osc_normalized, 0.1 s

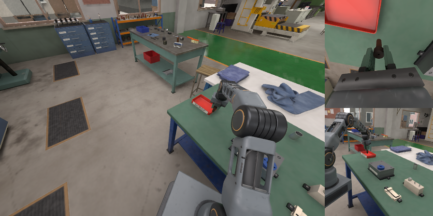R 645 121 139, 17 0 -99, -5 -100 -1, 25. Base. Camera 10 204 684, 60 32 -73, 47 -88 0

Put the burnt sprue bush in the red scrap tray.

[0.067, 0.112, -0.017, -0.002, -0.019, -0.001, 1.00, 0.000, 0.000, 0.000]
